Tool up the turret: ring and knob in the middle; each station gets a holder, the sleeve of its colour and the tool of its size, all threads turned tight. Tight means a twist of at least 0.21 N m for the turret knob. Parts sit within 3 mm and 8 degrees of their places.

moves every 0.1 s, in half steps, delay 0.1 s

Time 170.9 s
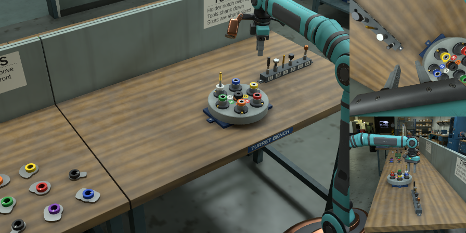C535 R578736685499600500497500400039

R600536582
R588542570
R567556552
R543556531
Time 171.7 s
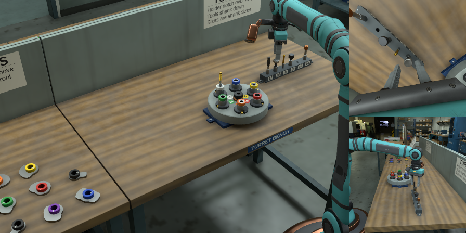C535 R598751702500600500497500400039

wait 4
R498496496
hold
hold
hold
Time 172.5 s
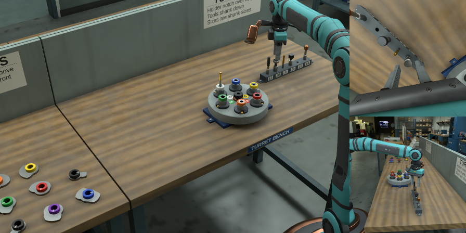C535 R598751702500600500497500400039

R498508496
R498518496
R498528496
R500528496
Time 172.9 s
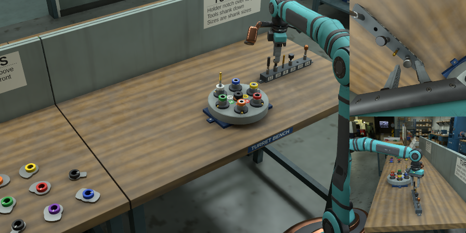C535 R597753702500600500497500400039

R500524496
R500516496
hold
hold
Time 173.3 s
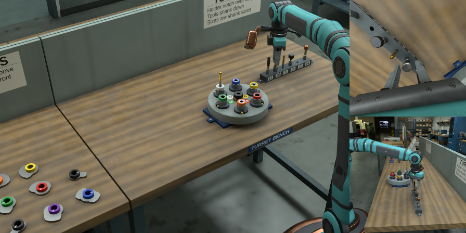C535 R597758702500600500497500400039

R500498498
R500498498500500500461
hold
hold
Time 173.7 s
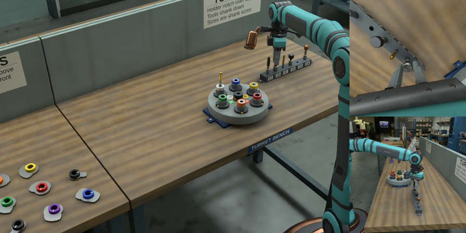C535 R597758702500600500497500400027

hold
R500488498
R500470498
R500440496
R498408492
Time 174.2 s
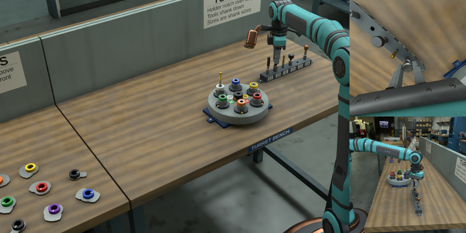C535 R597756702500600500497500400025

R491392478
R481390455
R470410427
R459436403
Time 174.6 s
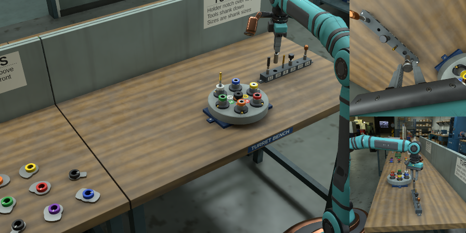C535 R596741699500600500497500400025

R453458389
R449474381
R448480380
R450482380
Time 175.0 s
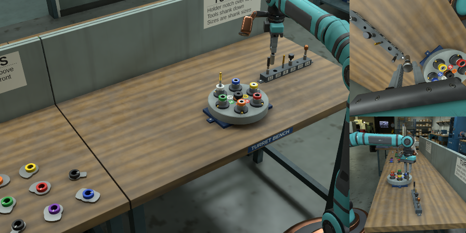C535 R588732679500600500497500400025

R450482382
R448482382
R448482380
R450480380
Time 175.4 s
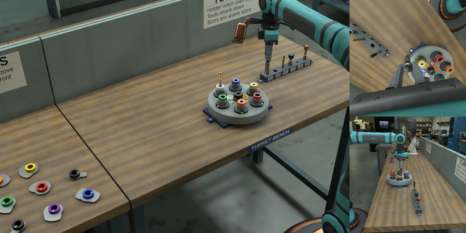C535 R579729659500600500497500400025

R450482380
R452486383
R457502397
R467524421
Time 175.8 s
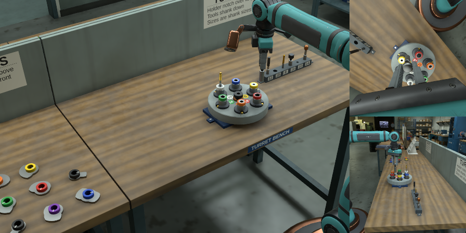C535 R570727639501600500497500400025

R478538449
R489538474
R496526488
R500512496
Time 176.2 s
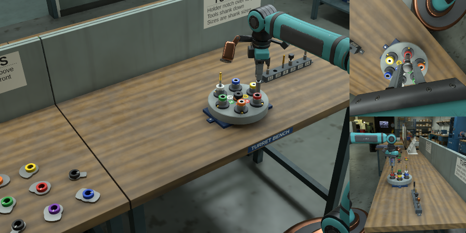C535 R567733631500600500497500400025

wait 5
R502498500
hold
hold
hold
R502500496
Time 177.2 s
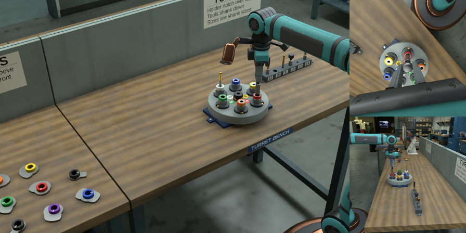C535 R567734631500600500497500400025

R504506496
R504514496
R502522496
R500534498
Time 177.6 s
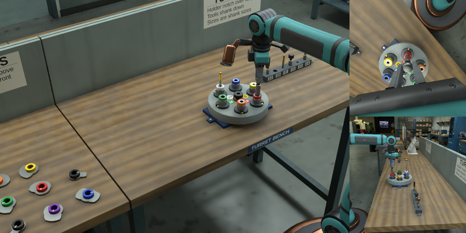C535 R567736630500600500497500400025

R500544498
R502542498
R502528498
R502514498
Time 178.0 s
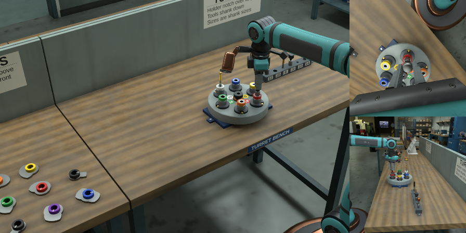C535 R567743630500600500497500400025

hold
hold
R502500498500500500514
hold
hold
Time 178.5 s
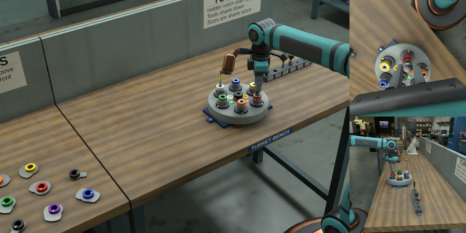C535 R567745630500600500497500400033

hold
R500494498
R500478498
R502458502500500500492
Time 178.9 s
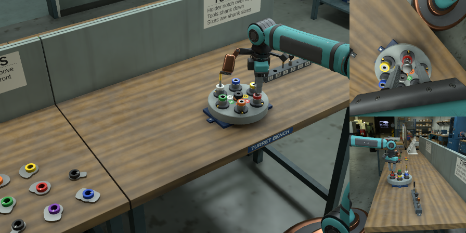C535 R567745630500600500497500400039

R512438516
R527430533
R548448563
R564476586
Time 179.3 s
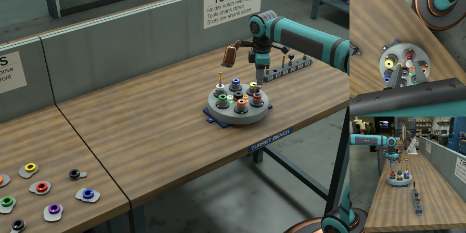C535 R568736632500600500497500400031

R577502600
R581512606
R581516608
R581514608
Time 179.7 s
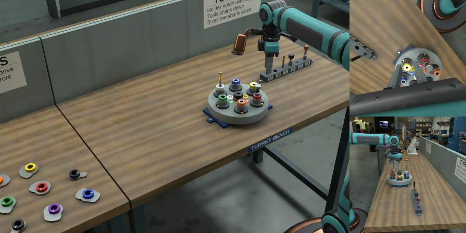C535 R580734648499600500497500400031

R581514608
R580516608
R581516608
R581516608
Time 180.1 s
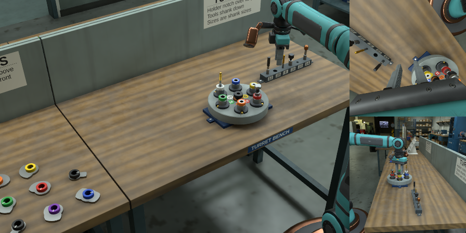C535 R593737667499600499497499400031

R581514608
R581514608
R581516608
R579516608
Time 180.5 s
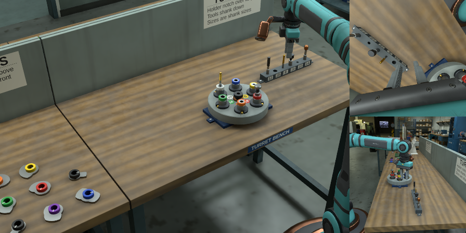C535 R607740686499600500497499400031

R579514608
R578514606
R579514606
R577514602
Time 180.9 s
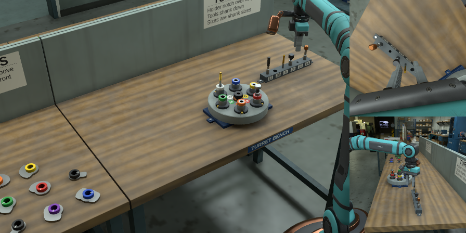C535 R618742702499600500497499400031

R568514592
R556514577
R537514551
R523514529
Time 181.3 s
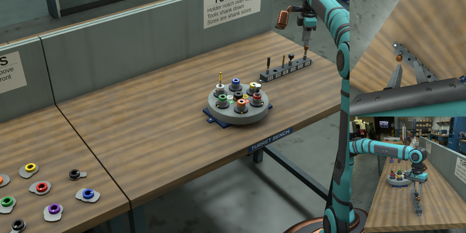C535 R631745720499600499497499400031

R510510512
hold
hold
hold
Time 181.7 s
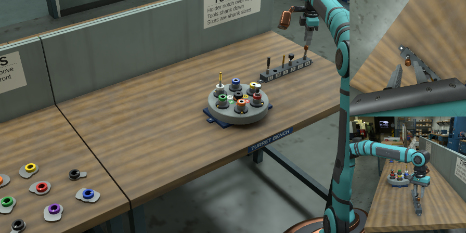C535 R635748725500600500497500400031

hold
hold
R498496496
R496496496
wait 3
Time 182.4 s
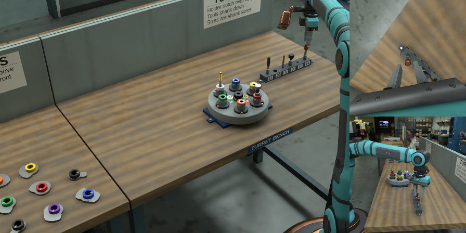C535 R635748725500600500497500400031

R498510496
R498522496
R498532496
R500532498
R500526498
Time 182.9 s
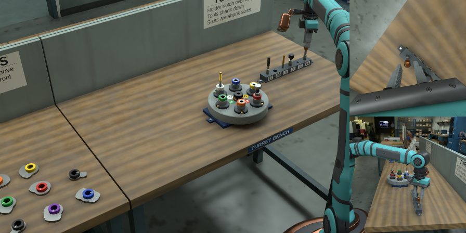C535 R635751725500600500497500400031

R500520498
hold
hold
hold
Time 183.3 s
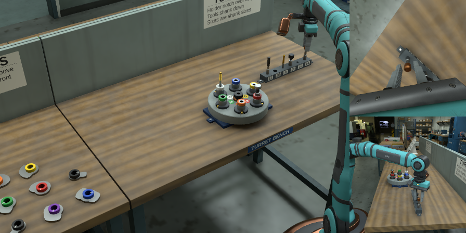C535 R635755725500600500497500400031

R498498496500500500469
hold
hold
hold
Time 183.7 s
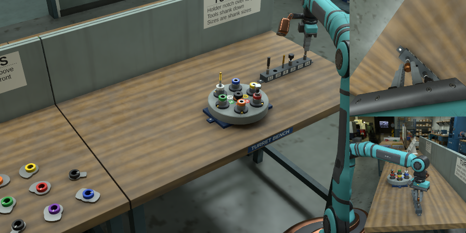C535 R635756725500600500497500400017

R500494498
R500476498
R500452498
R496416496
R492388490
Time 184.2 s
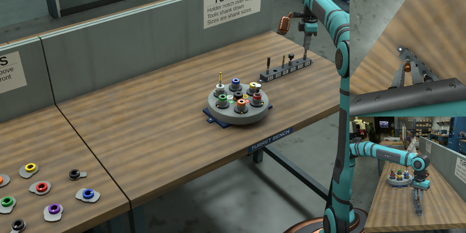C535 R635753725500600500497500400017

R473376477
R455382461
R428408442
R412438428
